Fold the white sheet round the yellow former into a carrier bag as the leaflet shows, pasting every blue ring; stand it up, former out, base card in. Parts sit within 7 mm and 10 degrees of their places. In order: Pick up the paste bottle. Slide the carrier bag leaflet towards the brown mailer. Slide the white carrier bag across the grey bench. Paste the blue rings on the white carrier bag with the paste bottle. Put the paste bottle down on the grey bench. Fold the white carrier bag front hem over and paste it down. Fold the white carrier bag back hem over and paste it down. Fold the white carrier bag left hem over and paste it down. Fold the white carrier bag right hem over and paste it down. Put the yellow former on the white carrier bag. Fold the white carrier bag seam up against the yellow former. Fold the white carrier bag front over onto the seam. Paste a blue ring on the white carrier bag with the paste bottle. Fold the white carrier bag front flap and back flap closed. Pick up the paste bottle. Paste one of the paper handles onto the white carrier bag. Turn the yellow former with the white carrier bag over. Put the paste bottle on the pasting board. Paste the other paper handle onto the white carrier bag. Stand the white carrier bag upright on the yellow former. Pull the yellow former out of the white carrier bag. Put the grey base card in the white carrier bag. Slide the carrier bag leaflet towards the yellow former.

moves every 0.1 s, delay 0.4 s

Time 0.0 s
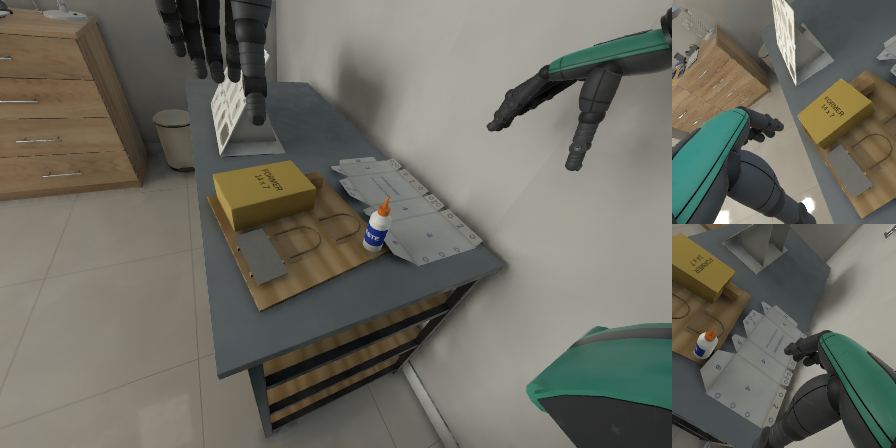C542 R574530338500600501454499589096t515488623i521606624m504606625r487607622l472604602e619506244 L480522320500600500545500411096t515512623i521394624m504394625r487393622l472396602e423495249 E471527

hold
R500496499e503502502 L500496499e500504504
R501488498501500500500e508503505 L501487498e501507509
R502479498e511497507 L501479497501500501500e503505510
R501473498e510489509 L502473498e506501508
R500471498e508486510 L501472498e508499507
R499476500500500500500e506484507 L500478500e508498505
R499481501e505483505 L499482501e507497503
R499483502e505483505 L499484502499500500500e508499503
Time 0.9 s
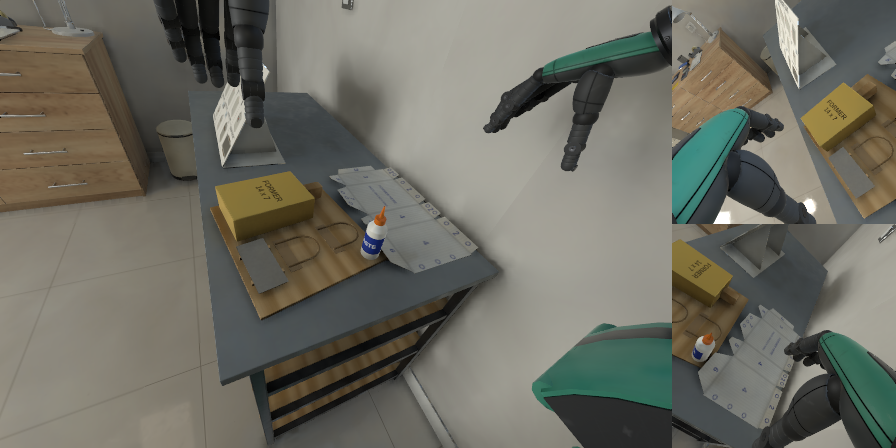C540 R572530341500600502454498589096t515488623i521606624m504606625r487607622l472604602e621513251 L478522323499600501546502411096t515512623i521394624m504394625r487393622l472396602e423504256 E471527

R499487501e505481504 L499488502e508502503
R499495501499500500500e503487502 L499497502e506510505
R499501501 Le504510504
hold
L499499501500500499500
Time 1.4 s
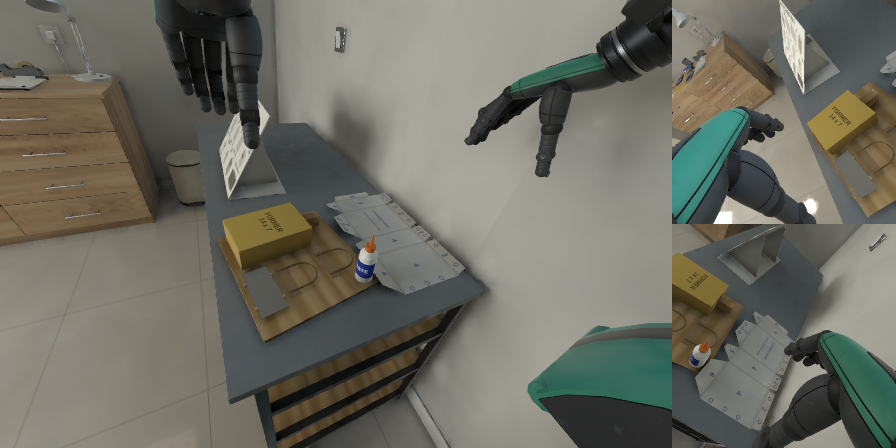C537 R568534349500600501454499589096t515488623i521606624m504606625r487607622l472604602e620519261 L474526330499600500546501411096t515512623i521394624m504394625r487393622l472396602e424518264 E471527

hold
L500498498500500500500
L501498499 B500503497
B501508490
B502514483
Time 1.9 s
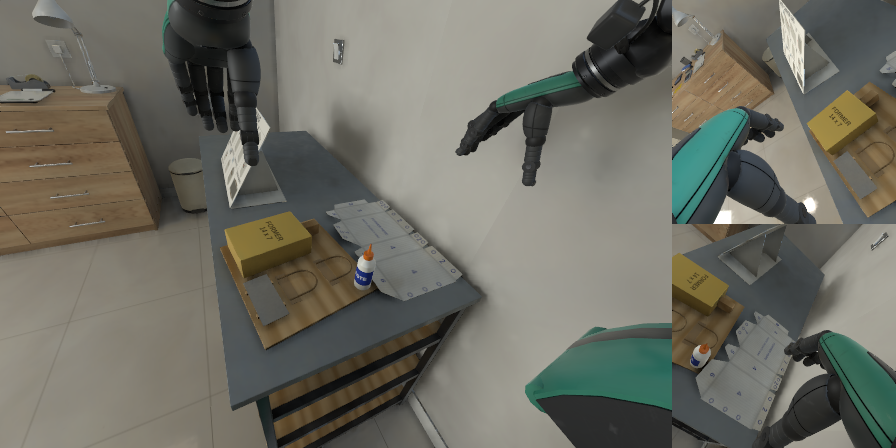C537 R567536350500600501454499589096t515488623i521606624m504606625r487607622l472604602e620519262 L473529331500600500546500411096t515512623i521394624m504394625r487393622l472396602e424523266 E471527

B503519476
B504525468
R499498499 B506531461
B507537454
B508542448
